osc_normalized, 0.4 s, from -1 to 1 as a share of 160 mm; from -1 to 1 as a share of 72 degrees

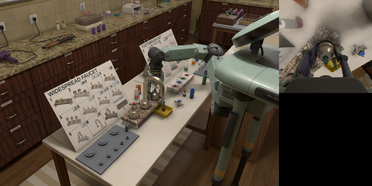R 593 110 931, 0 0 -100, -51 -86 0, 52. Base. Camera -210 918 1664, 64 -55 -54, -65 -76 0

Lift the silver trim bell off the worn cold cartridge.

[0.001, -0.001, 0.229, 0.000, 0.000, 0.000, 0.30, 0.000, 0.000, 0.000]
